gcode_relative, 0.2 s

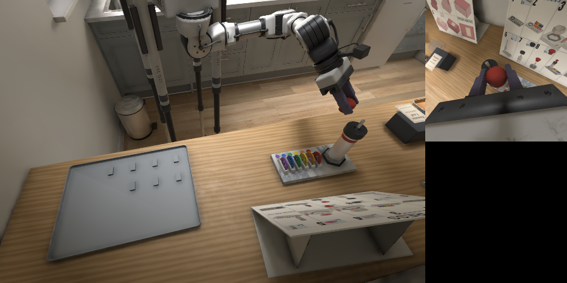R 767 236 1149, 69 29 -67, 39 -92 0, 39. Base. Camera 979 -298 1533, -56 27 -78, 45 89 -1

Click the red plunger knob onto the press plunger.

G91 G1 X2.3 Y20.4 Z-2.2 A0.2 B0.1 C2.3 S1.5
